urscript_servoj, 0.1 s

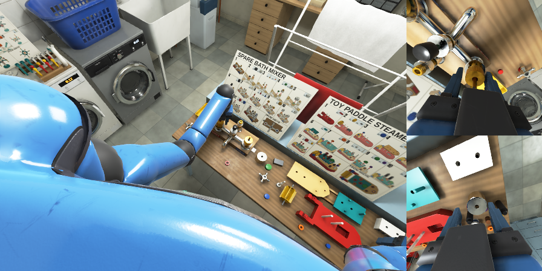R joints 65 29 62 0 -91 -39, 302 -690 67, 0 1 -100, -43 -90 -1, 64. L joints -10 25 73 0 -98 -152, 585 132 103, 2 1 -100, -32 95 0, 51. Torso joints 811. Base. Camera 90 24 869, 44 18 -88, 39 -92 0
servoj([1.1336, 0.5036, 1.0739, 0.0002, -1.5845, -0.6871]) # right
rq_move(83) # right
servoj([-0.1661, 0.4439, 1.2807, -0.0078, -1.7104, -2.6538]) # left
rq_move(116) # left
set_torso([0.811])
set_base([0.000, 0.000, 0.0000])

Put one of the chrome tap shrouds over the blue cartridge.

servoj([1.1397, 0.5124, 1.0352, 0.0001, -1.5465, -0.7020]) # right
servoj([-0.1624, 0.4536, 1.3119, 0.0011, -1.7661, -2.6648]) # left
set_base([0.000, 0.000, 0.0003])
